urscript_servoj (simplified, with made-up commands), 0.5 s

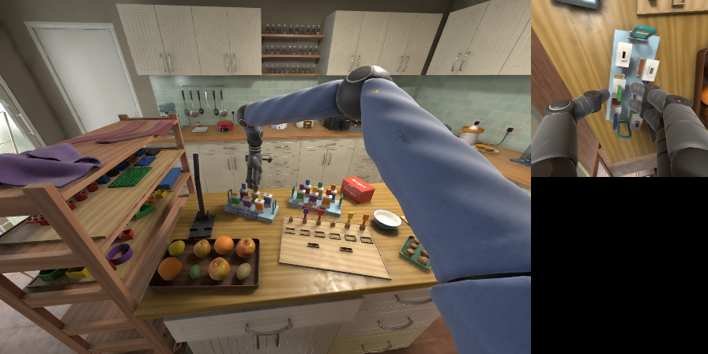R joints 113 9 -123 69 -71 33 -10, 929 -31 152, -4 0 -100, -93 37 4, 32, tips 0 -28 176, 15 26 178, -15 26 178. Torso joints 699. Base. Head -5 30. Camera 149 -11 640, 86 -8 -50, -9 -100 0
servoj([1.9718, 0.1575, -2.1524, 1.2072, -1.2466, 0.5809, -0.1767])
rq_move(202)
set_thumb([0.000, -0.028, 0.176])
set_index([0.015, 0.026, 0.178])
set_middle([-0.015, 0.026, 0.178])
set_torso([0.699])
set_base([0.000, 0.000, 0.0000])
set_head([-0.0903, 0.5155])

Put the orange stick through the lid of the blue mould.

servoj([2.0483, 0.3514, -2.1604, 1.4369, -1.2379, 0.5229, -0.1781])
set_base([0.000, 0.000, -0.0004])
set_head([-0.0878, 0.5155])
